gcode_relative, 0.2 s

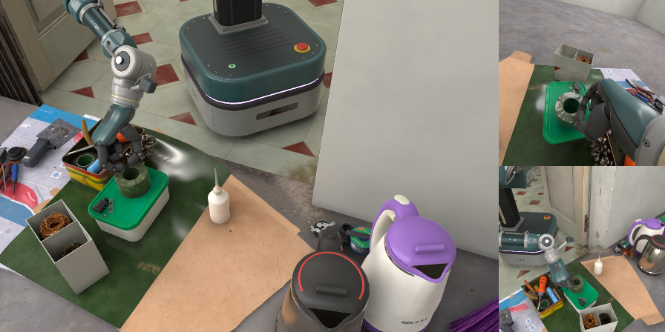R 388 -465 110, 39 9 -92, 25 -97 1, 2, tips 18 33 107, 19 58 108, 7 43 69, -10 41 61, -21 40 55. Camera 1061 -455 785, -62 26 -74, 40 92 -1

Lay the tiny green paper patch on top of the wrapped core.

G91 G1 X0.0 Y0.0 Z0.0 A0.0 B0.0 C0.0 S4.0
M100 (thumb) -0.6 -3.0 1.1
M100 (index) -0.1 3.0 0.6
